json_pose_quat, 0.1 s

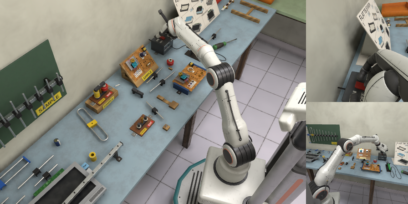R 624 -661 129, 63 -11 -76, -34 -93 -14, 23, tips 24 36 155, 24 98 157, 9 62 105, -14 57 94, -30 55 84. Base. Camera 248 737 1257, 18 -60 -78, -96 -29 1
{"arm": {"position": [0.624, -0.661, 0.129], "rotation": [0.007, -0.921, 0.185, -0.343], "gripper": 0.023, "thumb": [0.024, 0.036, 0.155], "index": [0.024, 0.098, 0.157], "middle": [0.009, 0.062, 0.105], "ring": [-0.014, 0.057, 0.094], "little": [-0.030, 0.055, 0.084]}, "base": [0.000, 0.000, 0.000]}

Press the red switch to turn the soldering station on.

{"arm": {"position": [0.629, -0.660, 0.123], "thumb": [0.024, 0.035, 0.155], "middle": [0.008, 0.062, 0.105], "little": [-0.030, 0.056, 0.084]}}
